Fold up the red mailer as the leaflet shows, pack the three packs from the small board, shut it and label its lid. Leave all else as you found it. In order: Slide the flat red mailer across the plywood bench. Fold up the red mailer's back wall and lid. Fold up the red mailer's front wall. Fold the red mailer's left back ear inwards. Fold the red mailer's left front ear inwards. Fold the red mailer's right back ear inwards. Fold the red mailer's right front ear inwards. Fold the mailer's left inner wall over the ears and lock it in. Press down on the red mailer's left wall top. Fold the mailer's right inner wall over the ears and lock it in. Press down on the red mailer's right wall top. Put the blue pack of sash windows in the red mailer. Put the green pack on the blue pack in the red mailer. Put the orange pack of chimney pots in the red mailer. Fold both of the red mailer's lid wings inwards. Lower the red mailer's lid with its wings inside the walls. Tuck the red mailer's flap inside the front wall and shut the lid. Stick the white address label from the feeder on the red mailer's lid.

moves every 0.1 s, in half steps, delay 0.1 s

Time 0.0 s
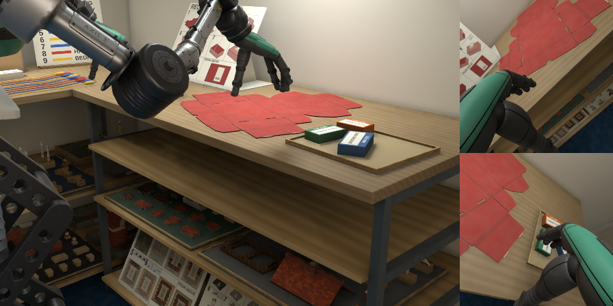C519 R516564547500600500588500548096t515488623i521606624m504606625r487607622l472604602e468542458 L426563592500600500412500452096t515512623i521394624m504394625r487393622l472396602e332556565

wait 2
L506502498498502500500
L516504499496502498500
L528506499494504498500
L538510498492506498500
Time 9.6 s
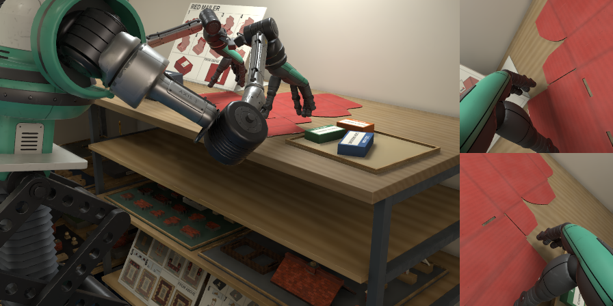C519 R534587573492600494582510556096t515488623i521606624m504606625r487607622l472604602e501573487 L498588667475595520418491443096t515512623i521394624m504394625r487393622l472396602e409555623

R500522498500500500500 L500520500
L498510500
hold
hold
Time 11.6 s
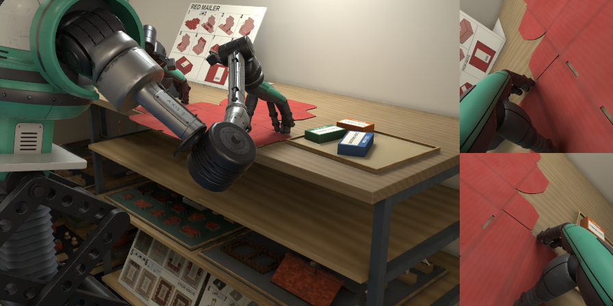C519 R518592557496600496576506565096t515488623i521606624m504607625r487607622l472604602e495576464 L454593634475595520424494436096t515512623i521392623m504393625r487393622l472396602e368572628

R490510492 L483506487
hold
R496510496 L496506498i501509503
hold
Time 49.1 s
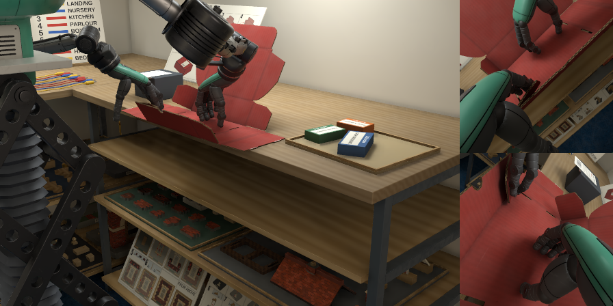C519 R488592586500600501439499580057t515511624i521583626m504583625r488584621l472586609e487527490 L441588584504600494412500453096t515512623i521395624m504394625r488393622l472396602e332547576

hold
Rm500500501 Li501496498
Li500495498
Rt500502500i500499500m500499500 L504502502
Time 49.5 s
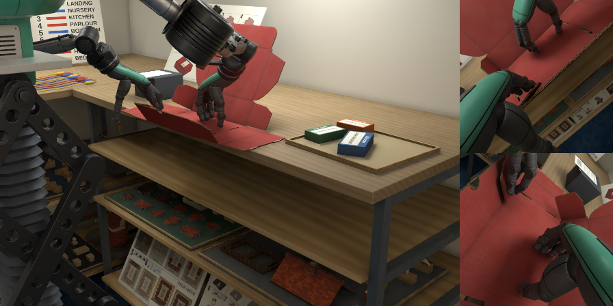C519 R488592586500600500439500580057t515511625i520583626m504583625r488584621l472586609e487527490 L441588583504600494412500452096t515512623i522397625m504394625r488393622l472396602e332547575

R502520494t500506499i500496500m500498500 L504502504i500495498
Rt500511499i500494500m500497500 L504502504i500495498
Rt500510499 Li500495498
Rt500508500i500495500
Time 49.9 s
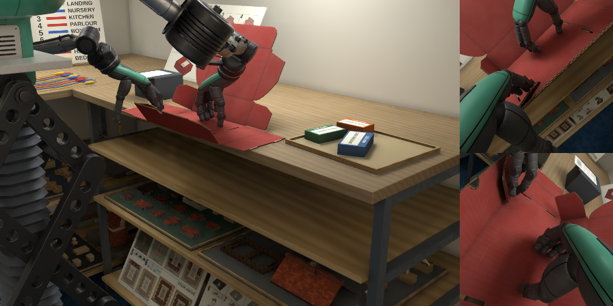C519 R488592586500600501439500580056t515512625i521583626m504583625r488584621l472586609e487527490 L441588584504600494412500453096t515512623i521395624m504394625r488393622l472396602e333547575

Rt500505500i500497500m500499500
Rt500503500
Rt500502500i500498500
Rt500501500
Ri500499500
Rt500501500
Rt499500500m500501500
hold
L506490504
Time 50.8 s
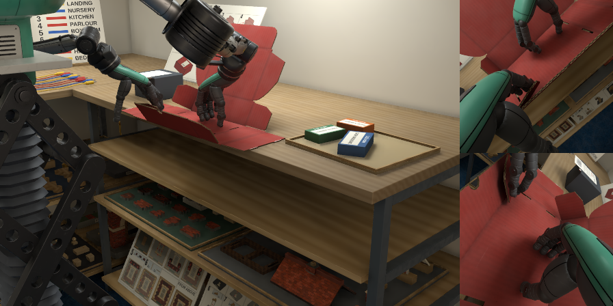C519 R488592586500600501440500580055t515512624i521583625m504582625r488584621l472586609e487527490 L441588584504600494412500453096t515512623i521394624m504394625r488393622l472396602e333547575

Rt500499500 L517464513i500498499
L521436519
L509416516i500499500
L497408516500502500500t500499501i501500500m500501500r500501500l500501500
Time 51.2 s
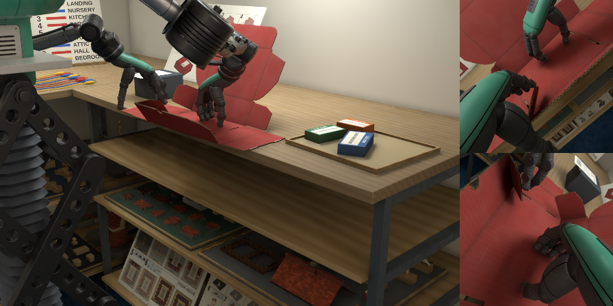C519 R488592586500600501440499580056t515512624i521583625m504583625r488584621l472586609e487527490 L444579586504600494412500453096t515512623i521395624m504394625r488393622l472396602e336548577

L491414524500506500500i501500500
L490432540502514502500t500497501i500503501m500504500r500504500l500502501
L491454560504526502500t500497501l500503502
L490470578504532502500t500495501i499506501m500503500r500503500l500502501e491472556
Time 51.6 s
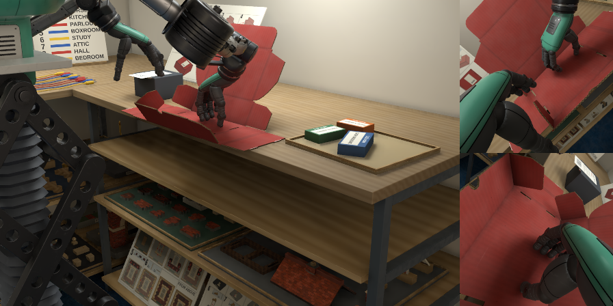C519 R488592586500600501440499580056t515512624i521583625m504583625r488584621l472586609e487527490 L441562593503600495409501459096t515510624i521396625m504396625r488396622l472397603e339546584

L490478586504536502500t500495501i500503501m499500500r500503500l500503502
L490482588506538502500t500487502i500506501m500502500r500505500l500503502
L490482588506538502500t500497500i500503500m500504500r500503500l500499500
L490486576504532500500t500499499i500503499m500505500r500503500l500502501
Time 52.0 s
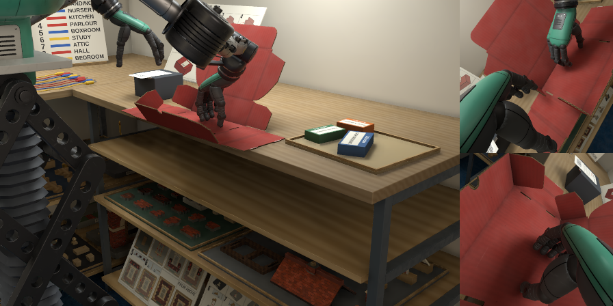C519 R488592586500600501440499580056t515512624i521583625m504583625r488584621l472586609e487527490 L439558611500600499401500485085t515501625i521403626m504399625r488401622l472401605e337539596

L496492542t500503499m501500500r500502500l500502501
L501498514500504500500t500487501i500505501m500504500
Lt500501500i500501500m500502500
Lt500503500i500499500
